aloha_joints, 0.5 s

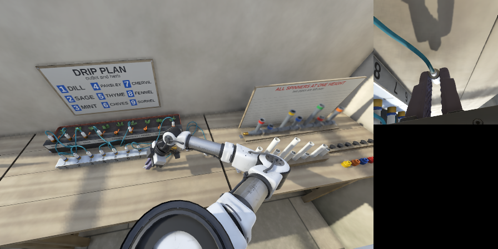R joints 68 74 -104 125 -86 60 -44, 593 124 36, -8 60 -80, -99 -12 1, 12. Torso joints 665. Base. Head -9 46. Camera 249 -13 657, 68 -11 -72, -15 -99 0
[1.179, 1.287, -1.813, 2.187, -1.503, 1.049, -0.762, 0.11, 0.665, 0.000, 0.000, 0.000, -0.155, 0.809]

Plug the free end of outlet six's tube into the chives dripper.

[0.616, 1.668, -1.612, 1.978, -1.430, 1.438, -0.789, 0.00, 0.665, 0.000, 0.000, 0.000, -0.155, 0.809]
